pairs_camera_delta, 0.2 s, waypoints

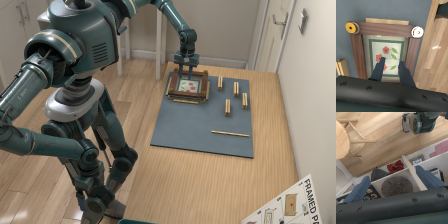R -261 286 1225, -4 79 61, 35 -56 75, 110. L 83 -170 1700, -4 79 61, -95 -22 22, 33. Base. Camera 1003, 4 -79 -61

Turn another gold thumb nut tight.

R: position x=+0 y=+0 z=+0 | L: position x=+15 y=-9 z=+11 rotation rx=+0.8 ry=-19.2 rz=-14.8 | base forward=+0 left=+0 turn_left=+0.0
